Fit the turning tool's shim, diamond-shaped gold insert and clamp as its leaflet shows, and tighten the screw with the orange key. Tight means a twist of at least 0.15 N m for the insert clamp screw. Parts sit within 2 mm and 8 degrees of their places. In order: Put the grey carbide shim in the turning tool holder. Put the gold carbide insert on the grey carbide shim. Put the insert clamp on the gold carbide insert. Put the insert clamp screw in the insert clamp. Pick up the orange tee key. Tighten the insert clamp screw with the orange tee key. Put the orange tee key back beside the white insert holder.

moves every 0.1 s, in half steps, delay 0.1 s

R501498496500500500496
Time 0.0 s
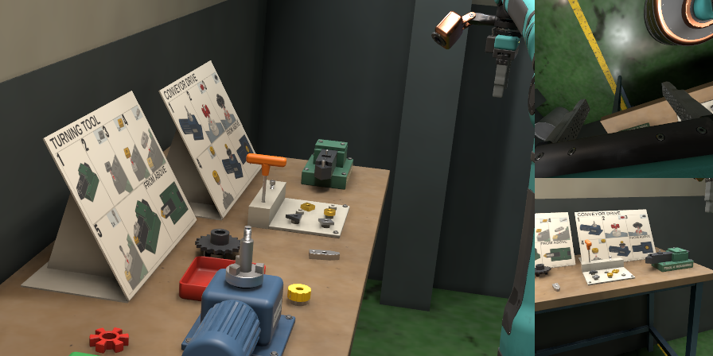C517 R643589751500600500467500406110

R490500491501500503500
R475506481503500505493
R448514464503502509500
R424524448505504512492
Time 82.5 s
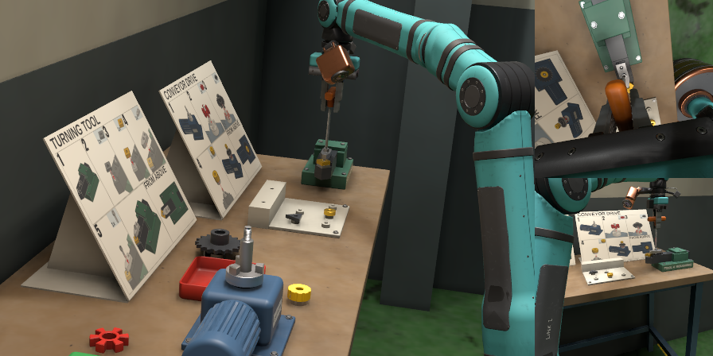C517 R549610767500600498597500476019

R501502496500542500500
R501500496500582500500
R501498496500608500500
R501498496500614500500
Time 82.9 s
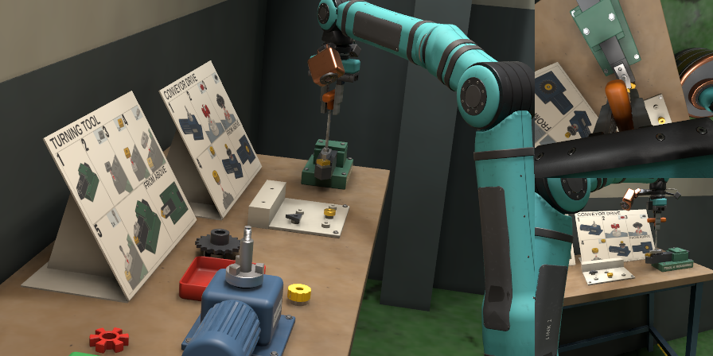C517 R549611767500600499589500453019

R503498497499616502500
R503498497499616502500
R503498497499616502500
R501498496500616500500
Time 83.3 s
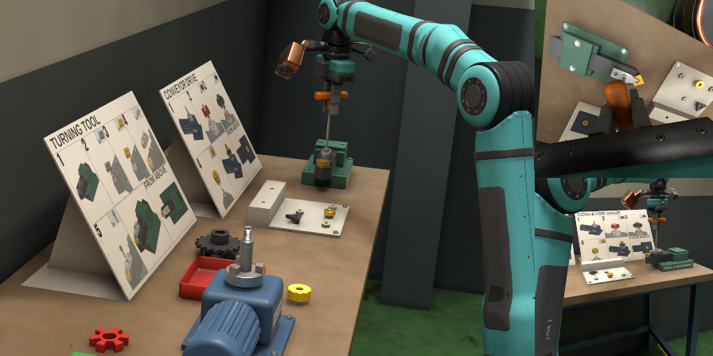C517 R549611767499600499533499406019

R501498496500616500500
R501498496503616499500
R501498496503616499500
R501498496501616498500
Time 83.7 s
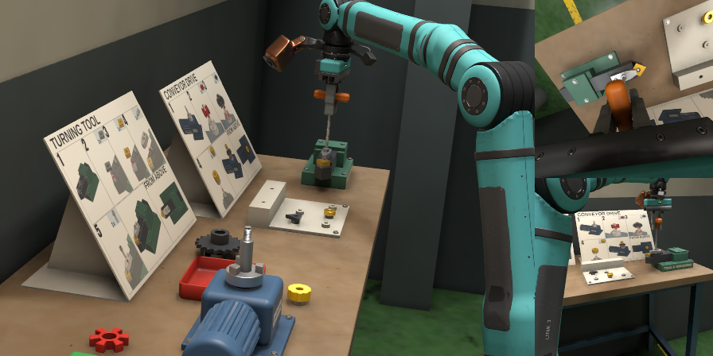C517 R549611766499600500459499409019

R501498496500616500500
R501498496500616500500
R501498496501616498500
R499498496501616498500
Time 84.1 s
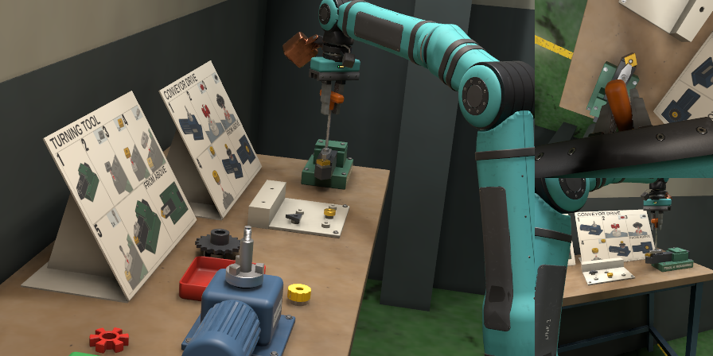C517 R549611766499600500408499461019

R499498496501616498500
R501498496501616498500
R501498498498616499500
R501498498498614499500
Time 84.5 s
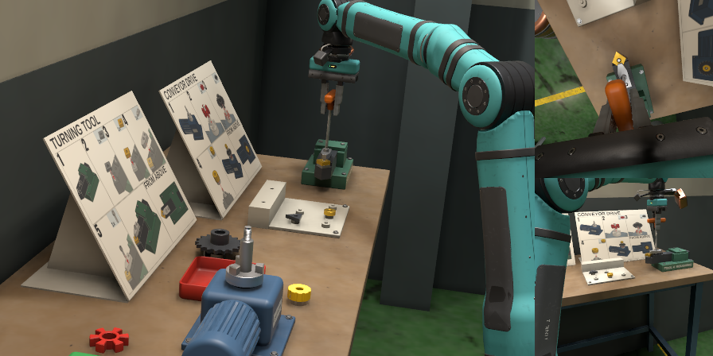C517 R549611766500600501406499535019

R501498498499598497500
R501498496501580498500
R501498498498568499500
R501498498498566499500
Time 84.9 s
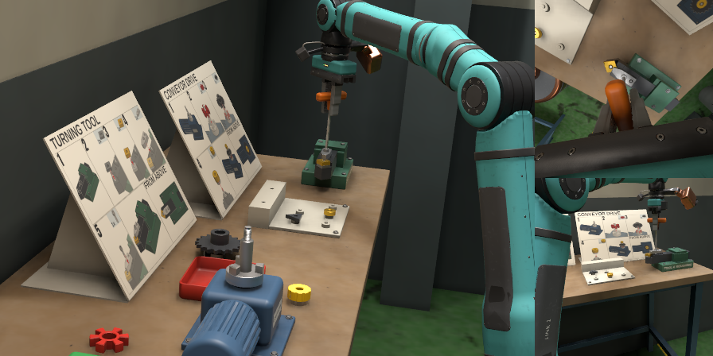C517 R548611766501600501446500584019

R501498498498566499500
R501498496500562500500
R501498496500542500500
R501498496500522500500
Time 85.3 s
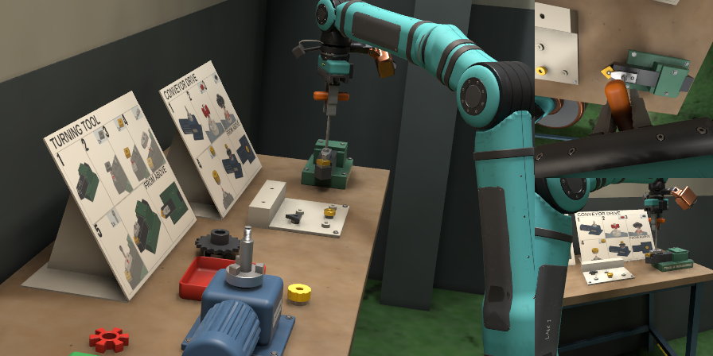C517 R548611766501600500484500599020

hold
hold
hold
R503498499500496500500
R501496498500490500500
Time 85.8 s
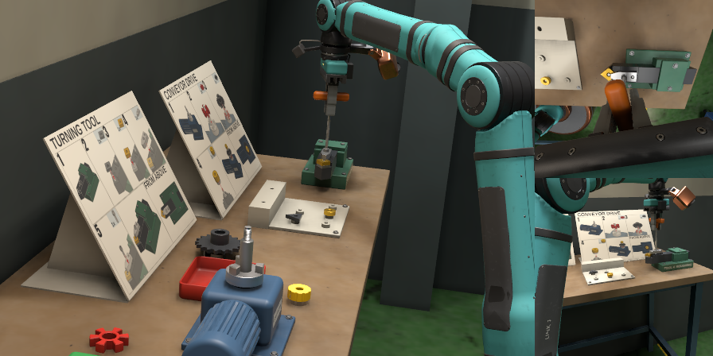C517 R548611766501600500492500600020

R501494498500490500500
R501488496
R501480496
R501474492
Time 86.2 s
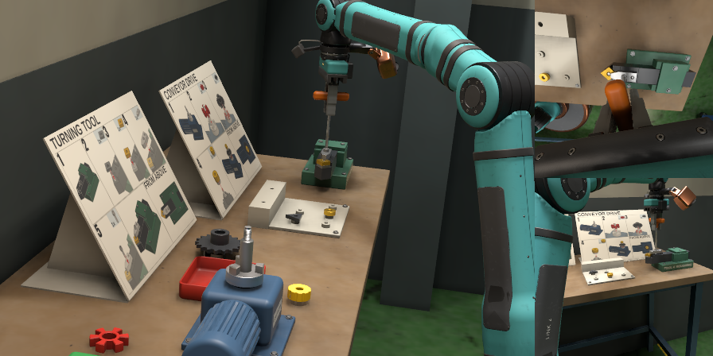C517 R548611766501600500488500599020

R488474471500504500500
R472480445500508500500
R455486416500510500500
R448492401500512500500
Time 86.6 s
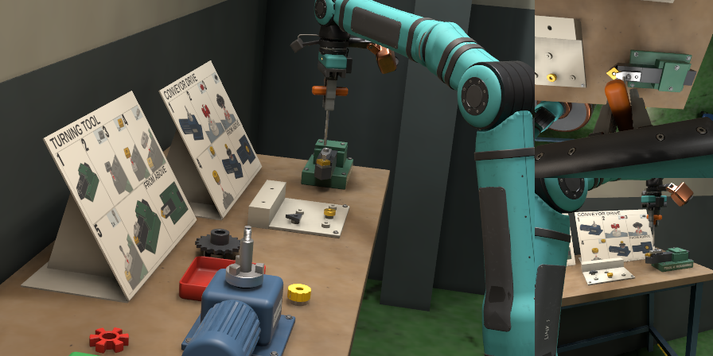C517 R546607762501600500490500599019

R443498396500514500500
R444502394500514500500
R444506394499514502500
R444510394497514501500
